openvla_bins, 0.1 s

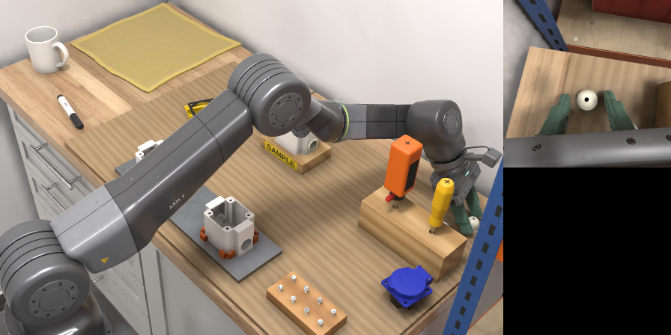R 426 101 1326, 41 83 38, -55 56 -62, 44. Base. Camera 991, 1 -74 -67

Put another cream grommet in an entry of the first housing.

128 128 128 128 128 128 50 128 128 128
